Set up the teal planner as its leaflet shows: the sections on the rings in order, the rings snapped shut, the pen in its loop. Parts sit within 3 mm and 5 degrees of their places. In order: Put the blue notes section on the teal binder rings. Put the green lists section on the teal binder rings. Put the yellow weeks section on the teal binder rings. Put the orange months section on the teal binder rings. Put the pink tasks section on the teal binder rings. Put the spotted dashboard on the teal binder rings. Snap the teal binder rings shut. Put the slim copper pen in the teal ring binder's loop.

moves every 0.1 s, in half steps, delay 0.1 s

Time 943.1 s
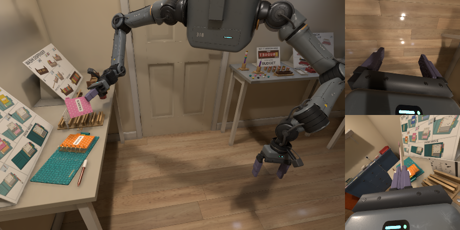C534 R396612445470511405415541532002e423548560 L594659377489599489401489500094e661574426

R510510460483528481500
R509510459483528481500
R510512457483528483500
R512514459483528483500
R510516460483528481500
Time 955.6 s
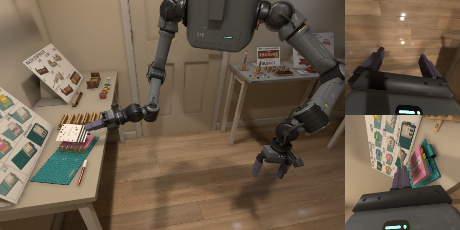C534 R404629413407515467502592539000e476607508 L594659377489599489401489500094e661574426

R501518501
R499510501
hold
hold
R500500500
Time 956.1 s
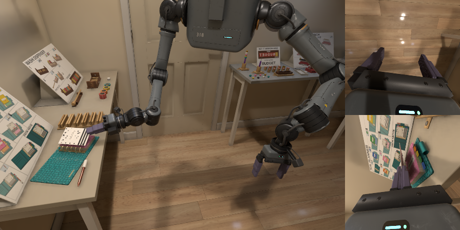C534 R405633413406517470505593537000e479607505 L594659377489599489401489500094e661574426

hold
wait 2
R500504500501500501500
R500506500503500500500
R500508500503500500500
R500508500503500500500
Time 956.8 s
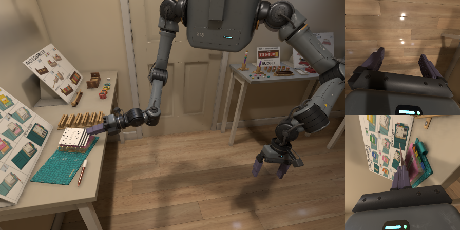C534 R405634413406517470504592538000e479607505 L594659377489599489401489500094e661574426

R501506499506500500500
R500504497507500498500
hold
R500500500
hold
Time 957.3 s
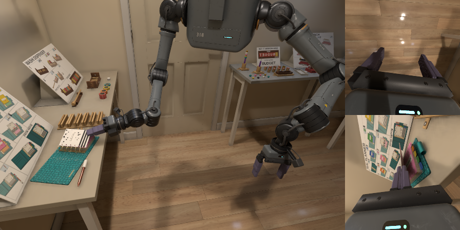C534 R405635413406518471505591542000e479606504 L594659377489599489401489500094e661574426

hold
R500500500500500500516
hold
hold
hold
hold
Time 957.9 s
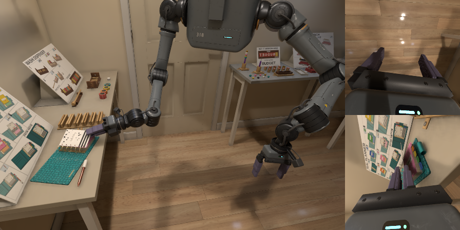C534 R405635413406518471505591542016e479606504 L594659377489599489401489500094e661574426

R500500500
R501500501
R510500504
R521498507
R533496509
R540496510501500499500
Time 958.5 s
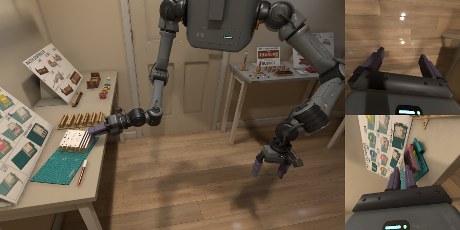C534 R408635414406518471505591542016e480607505 L594659377489599489401489500094e661574426

R534496508508496494500
R525496499517492488500
R514494494524490481500
R507494487525488477500
R500496483525486477500e477494495
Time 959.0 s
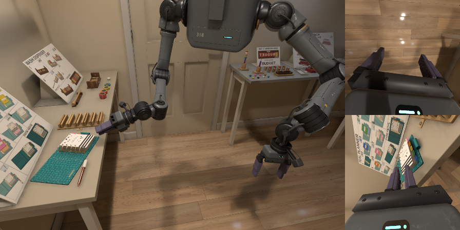C534 R415634414411533469512583554016e482608509 L594659377489599489401489500094e661574426

R494494480528486477500
R488494478528488477500
R487494476528488477500
R484494476526486475500
R480494475526486475500
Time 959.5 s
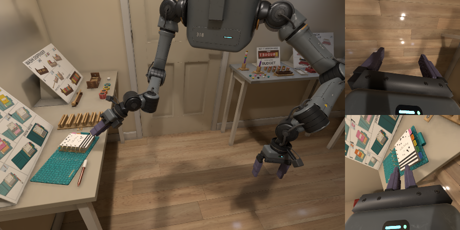C534 R413632408425559470520562576016e476605504 L594659377489599489401489500094e661574426

R477494475528488477500
R477494472528488477500
R478496474526486475500
R478496476526486475500
R478498479526488478500
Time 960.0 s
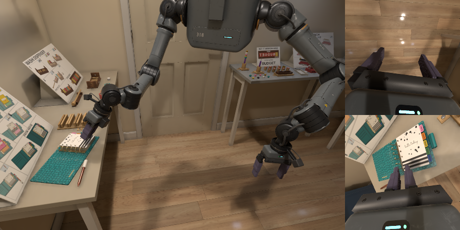C534 R407631401445581481520536591016e468598490 L594659377489599489401489500094e661574426

R478500479526488478500
R481502482526486475500
R484502485526488475500
R488506489524490481500
R493508493518490484500
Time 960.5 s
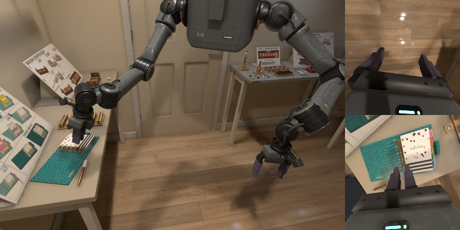C534 R402632396465594498514507599016e462585474 L594659377489599489401489500094e661574426

R497512497510494490500
R499512499503498497500
R501510499
R500506500
R500502500
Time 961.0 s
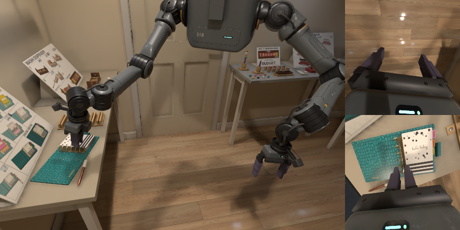C534 R401634395471596503510500599016e461579469 L594659377489599489401489500094e661574426

hold
hold
hold
R500500500500500500528
hold
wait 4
